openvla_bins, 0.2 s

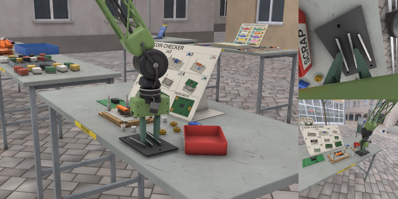R 2 128 1082, 0 97 24, -92 9 -38, 32. Base. Camera 1245, 0 -97 -24

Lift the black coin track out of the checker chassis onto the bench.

128 131 128 128 128 128 48 128 128 128
